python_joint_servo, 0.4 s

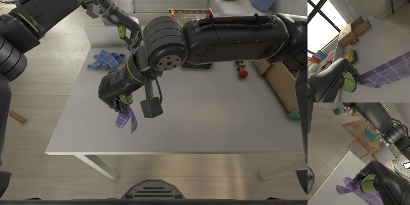R joints 98 20 -84 120 86 -58 14, 319 88 1048, 12 0 -99, 2 100 0, 0, tips 15 42 125, 22 52 126, 4 49 127, -13 47 122, -27 49 109. L joints 94 24 -82 57 114 -74 -49, 599 85 1050, 0 0 -100, -17 98 0, 0, tips 10 -53 117, 19 -36 119, 2 -59 127, -12 -47 121, -28 -49 110. Torso joints 419. Base. Head 0 54. Camera 98 1 1378, 59 0 -81, 0 -100 0
right.servo_j([1.719, 0.348, -1.473, 2.097, 1.505, -1.018, 0.238])
right.gripper.move(0.000)
right.move_thumb(0.015, 0.042, 0.125)
right.move_index(0.022, 0.052, 0.126)
right.move_middle(0.004, 0.049, 0.127)
right.move_ring(-0.013, 0.047, 0.122)
right.move_little(-0.027, 0.049, 0.109)
left.servo_j([1.633, 0.416, -1.429, 0.987, 1.998, -1.296, -0.853])
left.gripper.move(0.000)
left.move_thumb(0.010, -0.053, 0.117)
left.move_index(0.019, -0.036, 0.119)
left.move_middle(0.002, -0.059, 0.127)
left.move_ring(-0.012, -0.047, 0.121)
left.move_little(-0.028, -0.049, 0.110)
torso.move(0.419)
base.move(0.000, 0.000, 0.000)
head.move(-0.001, 0.942)

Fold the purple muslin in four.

right.servo_j([1.713, 0.351, -1.472, 2.097, 1.505, -1.013, 0.239])
right.move_thumb(0.022, 0.086, 0.096)
right.move_index(0.018, 0.023, 0.111)
right.move_middle(0.005, 0.035, 0.118)
left.servo_j([1.631, 0.414, -1.429, 0.983, 1.995, -1.296, -0.856])
left.move_thumb(0.020, -0.074, 0.104)
left.move_index(0.018, -0.024, 0.112)
left.move_middle(0.005, -0.043, 0.119)
left.move_ring(-0.013, -0.047, 0.122)
left.move_little(-0.027, -0.049, 0.110)
